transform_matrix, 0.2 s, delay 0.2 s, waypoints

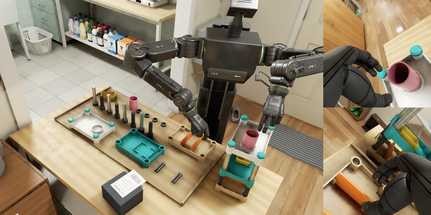R 433 -114 937, 0 0 -100, 41 91 0, 41, tips 13 12 104, 19 67 105, 5 66 105, -8 34 54, -18 33 47. L 607 84 1180, 0 0 -100, -97 26 0, 40, tips 13 -13 104, 20 -65 105, 5 -66 106, -9 -34 56, -18 -33 50. Base. Camera 1388 -206 1796, -79 -7 -61, -13 99 6
right matrix: -0.912 0.410 0.001 0.433 0.410 0.912 0.002 -0.114 0.000 0.002 -1.000 0.937; gripper: 0.041; thumb: 0.013 0.012 0.104; index: 0.019 0.067 0.105; middle: 0.005 0.066 0.105; ring: -0.008 0.034 0.054; little: -0.018 0.033 0.047
left matrix: -0.256 -0.967 0.003 0.607 -0.967 0.256 0.000 0.084 -0.001 -0.003 -1.000 1.180; gripper: 0.040; thumb: 0.013 -0.013 0.104; index: 0.020 -0.065 0.105; middle: 0.005 -0.066 0.106; ring: -0.009 -0.034 0.056; little: -0.018 -0.033 0.050
base: 0.000 0.000 0.000

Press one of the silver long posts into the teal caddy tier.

right matrix: -0.912 0.411 -0.002 0.434 0.411 0.912 -0.001 -0.113 0.002 -0.002 -1.000 0.938; gripper: 0.042; middle: 0.005 0.067 0.105; ring: -0.008 0.034 0.056; little: -0.017 0.033 0.050
left matrix: -0.254 -0.967 0.000 0.607 -0.967 0.254 0.001 0.084 -0.001 0.000 -1.000 1.180; index: 0.020 -0.066 0.105; middle: 0.005 -0.065 0.106; ring: -0.009 -0.034 0.054
base: 0.000 0.000 0.001
